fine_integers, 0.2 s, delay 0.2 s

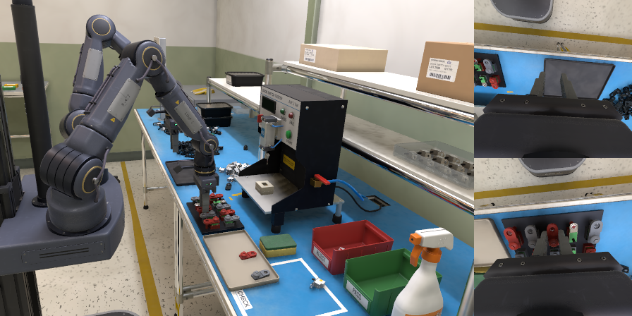R 432 -27 42, 1 1 -100, -1 100 1, 21. L 388 272 153, 1 0 -100, -2 100 0, 30. Base. Camera 140 -1120 622, 32 88 -34, 94 -33 5
43164,-2665,4154,-213,31345,84,2120,38795,27155,15344,-272,31362,5,3029,0,0,0

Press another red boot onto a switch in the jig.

43028,-2705,2726,-220,31418,53,16,38856,27156,15316,-274,31374,10,3029,-3,-1,3
